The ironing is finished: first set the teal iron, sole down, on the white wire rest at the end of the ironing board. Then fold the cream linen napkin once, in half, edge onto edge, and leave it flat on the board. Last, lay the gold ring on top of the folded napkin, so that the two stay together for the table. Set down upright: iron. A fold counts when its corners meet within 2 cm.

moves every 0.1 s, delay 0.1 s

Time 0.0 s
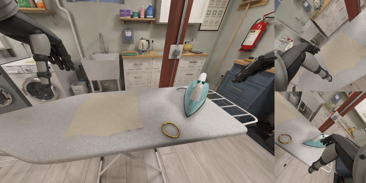C532 R574526298500600500485500599081t513490603i518589604m503590605r489590602l476588586e633530245 L457518302500600500514500401080t513510603i518411604m503410605r489410602l476412586e389503254

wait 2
R501500502500501501500
R503500504500502501500
R505501507500503502500
R506502510500503503500e499508504
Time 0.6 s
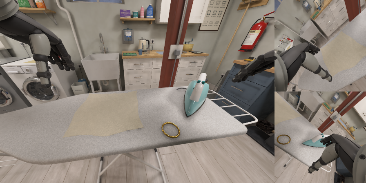C532 R575526300498600500488500599081t513490603i518589604m503590605r489590602l476588586e633531245 L457518302500600500514500401080t513510603i518411604m503410605r489410602l476412586e389503254

R507502513500504503500e498509507 Le501502502
R508503516500505503500e497508509
R508502517500506504500e497509510
R507505519499506504500e497510512 Le501498498
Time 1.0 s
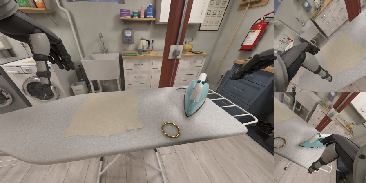C532 R578527307493600500495500600081t513490603i518589604m503590605r489590602l476588586e632535249 L457518302500600500514500401080t513510603i518411604m503410605r489410602l476412586e389504255

R506506524499506503500e496509514
R506505524499506502500e495507516
R504504524500506502500e494506517
R501504525500506501500e493504518
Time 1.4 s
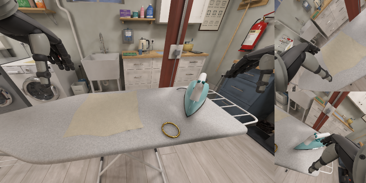C532 R580529316489599499504501600081t513490603i518589604m503590605r489590602l476588586e630538255 L457518301500600500515500401080t513510603i518411604m503410605r489410602l476412586e389503254

R500504526499505500500e492502520
R499503525499505498500e492499520
R498503524500505497500e492496518
R497501522500504497500e493494515
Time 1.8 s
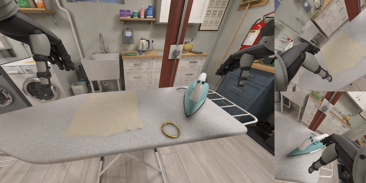C532 R580531326491600498511503599081t513490603i518589604m503590605r489590602l476588586e627538261 L457518302500600500515500401080t513510603i518411604m503410605r489410602l476412586e389503254

R497499519500504497500e492492516
R497499518500504496500e493492514
R498499516501504496500e494492511
R498497512501503496500e495493509
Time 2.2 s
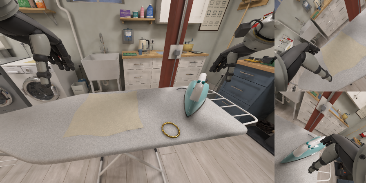C532 R579531335496600499517502598081t513490603i518589604m503590605r489590602l476588586e623535269 L457518302500600500515500401080t513510603i518411604m503410605r489410602l476412586e389503254

R499497509501502497500e496494507
R499499507500502498500e497495505
R500500504
R500499501
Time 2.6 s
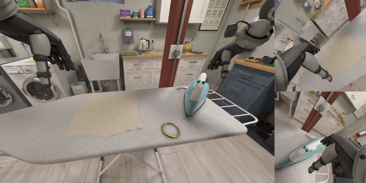C532 R579530338500600500520501598081t513490603i518589604m503590605r489590602l476588586e622533271 L457518302500600500515500401080t513510603i518411604m503410605r489410602l476412586e389503254

hold
hold
hold
R500501503500503499500t500503501i500497501m500497500r500497500l500498501
R500501506501507499500t500505501i500495501m500495500r500495500l500497502
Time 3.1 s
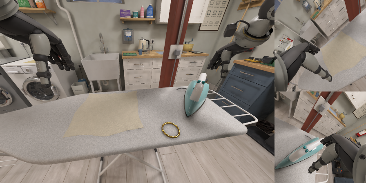C532 R579530338500600500521500598081t513490603i518589604m503590605r489590602l476588586e621533272 L457518302500600500515500401080t513510603i518411604m503410605r489410602l476412586e389503254

R501502509500512500500m500495500r500495500
R501503511500515500500t500502500m500499500r500496500l500498501e493496510
R501504513500517500500t500509502i500495501m500497500r500498500l500498501e492493511
R502503514500518500500t500501500i500499500m500499500l500499500e491493512
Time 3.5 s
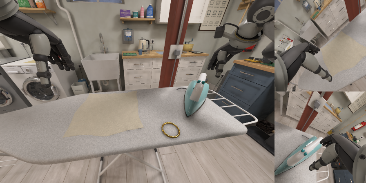C532 R579531342500600500535500594077t513495604i518584605m503585605r490584602l476585588e619532275 L457518302500600500515500401080t513510603i518411604m503410605r489410602l476412586e389503254

R502504515500519500500m500498500l500499500e490491512
R502504514500519500500e490491512
R501503513501519500500l501498501e489491512
R501504514500518500500e489487511
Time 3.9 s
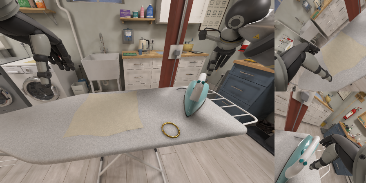C532 R580532348500600500562500578075t513496604i518583605m503583605r490584602l476583588e614528282 L457518302500600500515500401080t513510603i518411604m503410605r489410602l476412586e389503255

R501503514500518500500e490482509
R502503512500518500500e490480508
R501504510500518500500l500501500e490478506
R501503507500518500500e490475504
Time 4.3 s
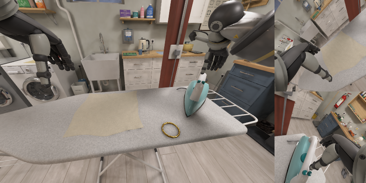C532 R580534354500600500581500558075t513496604i518583605m503583605r490584602l477581589e610519285 L457518301500600500515500401080t513510603i518411604m503410605r489410602l476412586e389503254

R500502503500519500500l500501500e490474502
R500502501500519500500l500501500e489477503
R500503501500518499500e489478502
R500503500500518500500e488478502
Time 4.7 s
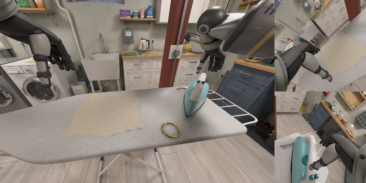C532 R580535355500600500594500534075t513496604i518583605m503583605r490584602l477582589e605509286 L457518302500600500515500401080t513510603i518411604m503410605r489410602l476412586e389503255

R500502500500518500500e487479502
R500501500500518500500e485481504
R500503500500519500500e485484504
R500503500500519500500e484485505
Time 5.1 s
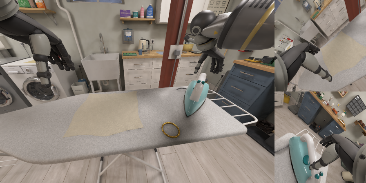C532 R581536355500600500600500507075t513496604i518583605m503583605r490584602l477582589e599501288 L457518302500600500515500401080t513510603i518411604m503410605r489410602l476412586e389503254

R500502500500518500500e484487505
R500502500500518500500e483488506
R500502500500518500500e483488505
R500503500500518500500e484492506
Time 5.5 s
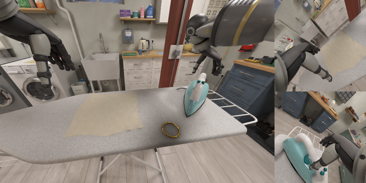C532 R581537355500600500598500479075t513496604i518583605m503583605r490584602l477582589e592496290 L457518302500600500515500401080t513510603i518411604m503410605r489410602l476412586e389503255

R500502500500518500500e484493506
R500501500500516500500e485494505
R500501500500512500500e487494504
R500501500500508500500
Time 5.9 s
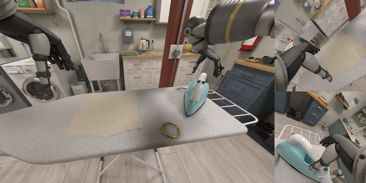C532 R581538355500600500590500456075t513496604i518583605m503583605r490584602l477582589e586493292 L457518301500600500515500401080t513510603i518411604m503410605r489410602l476412586e389503254

R500501500500505500500
R500501500
hold
hold
